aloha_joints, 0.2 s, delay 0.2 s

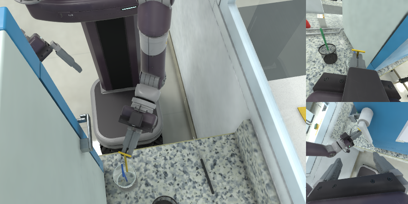R joints 17 1 35 131 95 40 48, 361 -129 342, 40 55 -73, 49 -80 -33, 94. L joints -17 34 81 57 -14 -62 2, 521 1 187, 81 -47 -35, -50 -87 1, 5. Torso joints 872. Camera 761 32 964, -44 8 -89, 17 98 0
[-0.291, 0.592, 1.410, 0.998, -0.247, -1.076, 0.043, 0.05, 0.288, 0.015, 0.611, 2.287, 1.661, 0.700, 0.846, 1.00, 0.872]

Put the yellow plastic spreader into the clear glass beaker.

[-0.291, 0.846, 1.349, 0.833, -0.241, -1.101, 0.034, 0.00, 0.289, 0.015, 0.611, 2.287, 1.660, 0.701, 0.845, 1.00, 0.872]
